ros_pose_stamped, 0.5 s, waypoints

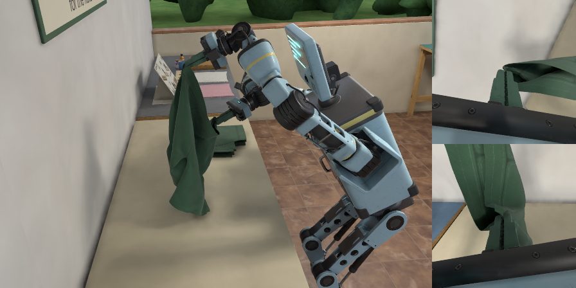R 548 4 1171, 88 34 -34, 37 -93 0, 3. L 643 68 1418, 90 -7 -43, -43 -7 -90, 2. Base. Camera 599 1358 1764, -3 -89 -46, -100 5 -3
right_pose: {position: {x: 0.5477, y: 0.0040, z: 1.1709}, orientation: {x: -0.804, y: -0.153, z: -0.564, w: 0.106}}
right_gripper: {position: 0.0029}
left_pose: {position: {x: 0.6435, y: 0.0683, z: 1.4176}, orientation: {x: -0.606, y: 0.589, z: -0.411, w: 0.342}}
left_gripper: {position: 0.0020}
base: {forward: 0.0000, left: 0.0000, turn_left: 0.000}

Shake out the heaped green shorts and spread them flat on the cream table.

right_pose: {position: {x: 0.5440, y: 0.0145, z: 1.1623}, orientation: {x: -0.805, y: -0.149, z: -0.565, w: 0.103}}
right_gripper: {position: 0.0012}
left_pose: {position: {x: 0.6448, y: 0.0667, z: 1.4196}, orientation: {x: -0.602, y: 0.593, z: -0.406, w: 0.349}}
left_gripper: {position: 0.0000}
